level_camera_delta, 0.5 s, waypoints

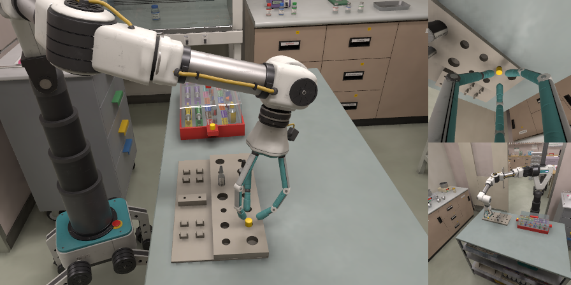R 55 571 564, -22 95 -23, 24 -18 -95, 27, tips 0 -19 200, 18 10 199, -18 10 199. Base. Camera 629, -2 57 82, 100 4 0

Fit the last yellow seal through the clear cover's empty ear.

R497503501522501480499i500500500m500499501 B500500500
